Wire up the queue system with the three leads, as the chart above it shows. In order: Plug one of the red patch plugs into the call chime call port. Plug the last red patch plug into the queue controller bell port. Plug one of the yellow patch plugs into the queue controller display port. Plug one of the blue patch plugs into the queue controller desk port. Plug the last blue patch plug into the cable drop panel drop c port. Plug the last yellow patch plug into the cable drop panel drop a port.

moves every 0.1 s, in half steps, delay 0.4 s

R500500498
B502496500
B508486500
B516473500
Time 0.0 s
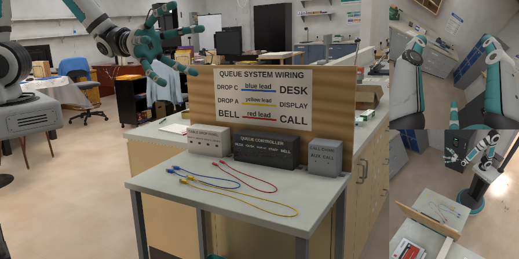C515 R482504468573507432435538434158t500410647i585472647m553573647r447573647l415472647e373420504

B523461500
B527454500
B528453500
B525457500
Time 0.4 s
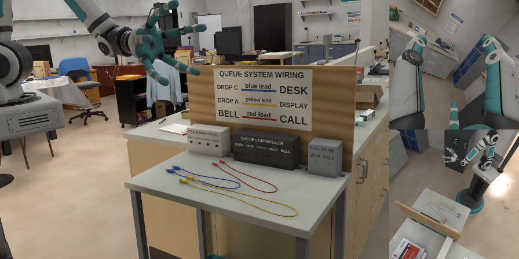C515 R485503467573506432435538434158t500410647i585472647m553573647r447573647l415472647e376420503

R492496505 B521464500
B514476500
B506490500
hold
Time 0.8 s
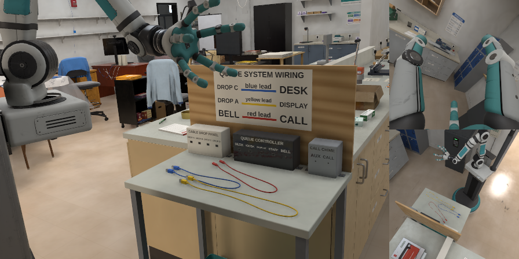C515 R511504455573507432435538434158t500410647i585472647m553573647r447573647l415472647e401420491

hold
hold
hold
hold
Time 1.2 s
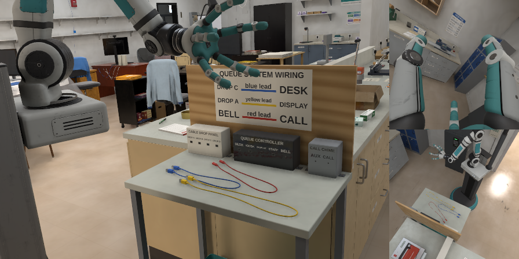C515 R517504452573507432435538434158t500410647i585472647m553573647r447573647l415472647e407420488

hold
hold
hold
R498500498
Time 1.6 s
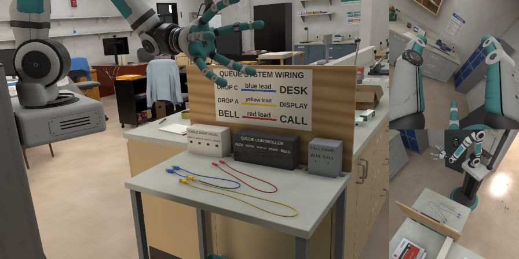C515 R516504452573507432435538434158t500410647i585472647m553573647r447573647l415472647e407420488

R500508498e500510500
R500520498e500522500
R500530500e498532500
R500538500e502538500
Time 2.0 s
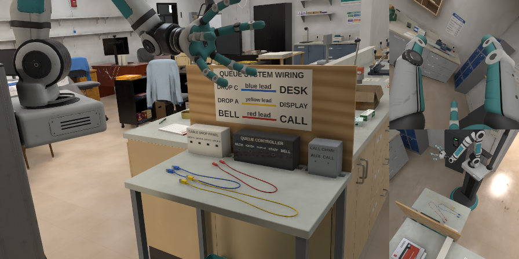C515 R516504452573507432435538434158t500410647i585472647m553573647r447573647l415472647e407420488

R500548498e508542501
R500550498e510542501
R500544498e504542500
R500542498e502542500
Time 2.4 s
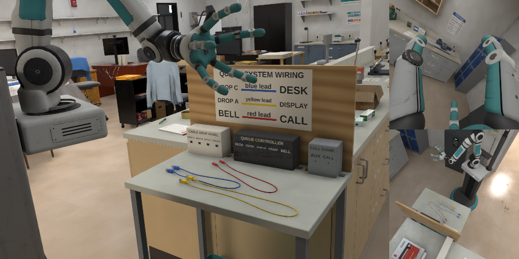C515 R516510452573507432435538434158t500410647i585472647m553573647r447573647l415472647e408427488

R498542498e500542500
R498542498e500542500
R500538498e496540500
R500538498e498540500
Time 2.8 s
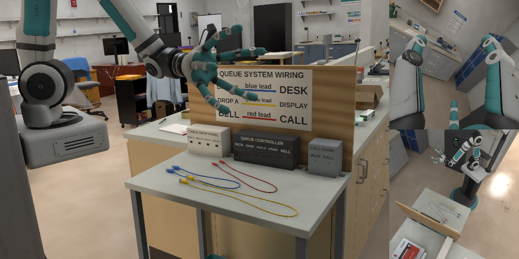C515 R516520452573507432435538434158t500410647i585472647m553573647r447573647l415472647e409434488

R500540500e500540500
R500538500e498540500
R500538498e498540500
R498538498e498540500
